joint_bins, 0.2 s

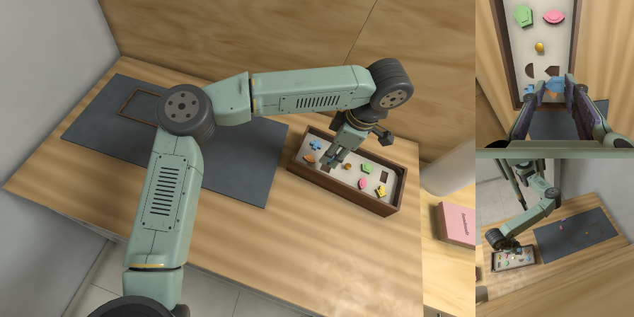R joints -19 103 83 86 77 98 29, 727 -235 111, -1 1 -100, -99 14 1, 34. Torso joints 618. Base. Camera 321 -78 660, 48 12 -87, 33 -94 5

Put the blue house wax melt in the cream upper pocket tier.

132 123 133 127 133 123 131 0 128 128 128 128
